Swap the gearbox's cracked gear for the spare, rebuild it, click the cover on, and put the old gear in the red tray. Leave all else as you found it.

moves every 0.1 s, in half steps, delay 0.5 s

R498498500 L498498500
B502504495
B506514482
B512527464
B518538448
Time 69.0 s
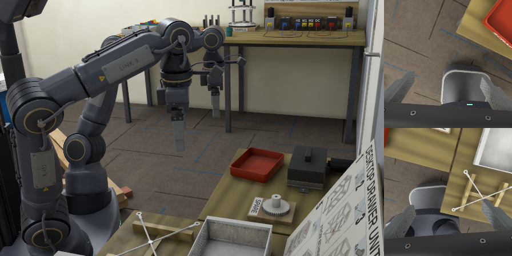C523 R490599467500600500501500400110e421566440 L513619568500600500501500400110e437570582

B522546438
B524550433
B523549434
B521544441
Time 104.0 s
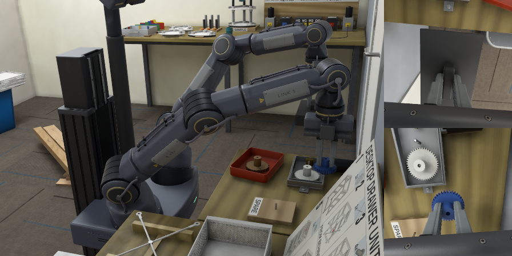C523 R579629489500600500594500467018e503589488 L592619565500600500406500533015e527578606

R496528524
R496520509
R498510500
hold
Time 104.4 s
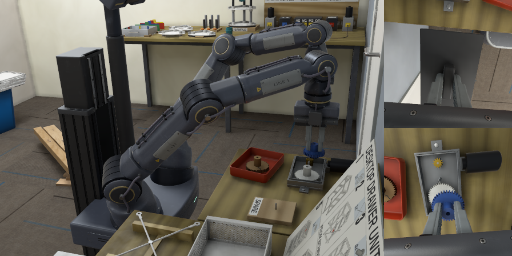C523 R578628510500600500594500467018e502586496 L592619565500600500406500533015e527578606

R498500500
hold
hold
hold
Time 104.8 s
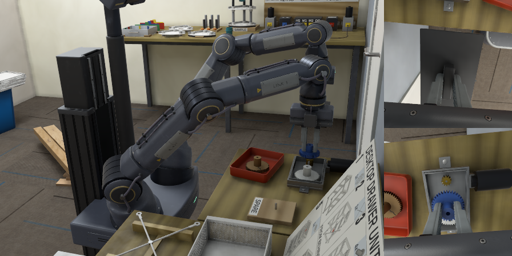C523 R577634517500600500594500467018e502586496 L592619565500600500406500533015e527578606

hold
R498500500
R498504500
R496508499
R496508499
R496508499
R498510500
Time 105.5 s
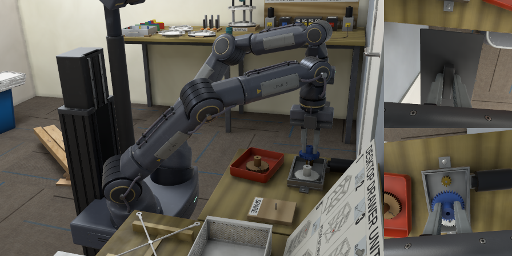C523 R577635517500600500594500467018e502586496 L592619565500600500406500533015e527578606

R498510500
R498510500
R498510500
R498510500
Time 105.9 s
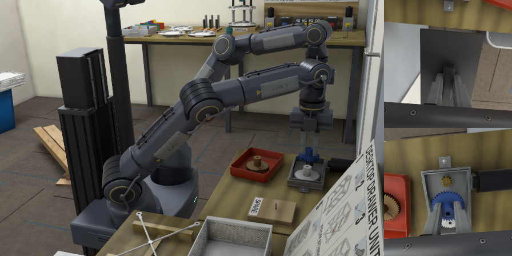C523 R577636517500600500594500467018e502586495 L592619565500600500406500533015e527578606

R498510500
R498510500
R498510500
R498510500
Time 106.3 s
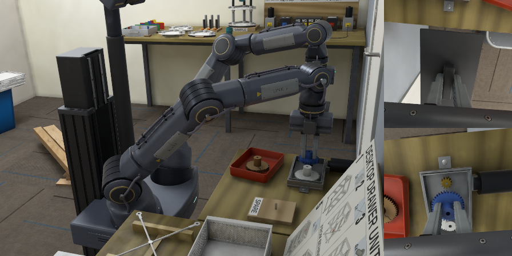C523 R577639517500600500594500467018e502586495 L592619565500600500406500533015e527578606

R498510500
R498510500
R496506499
hold
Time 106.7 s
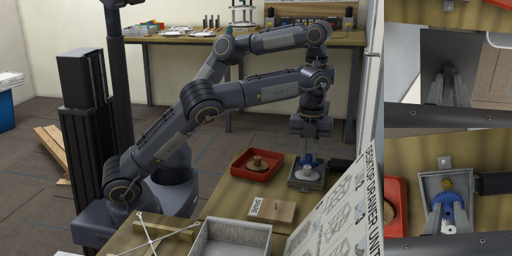C523 R577641517500600500594500467018e502586494 L592619565500600500406500533015e527578606

R498498500
hold
hold
R498498500500500500519
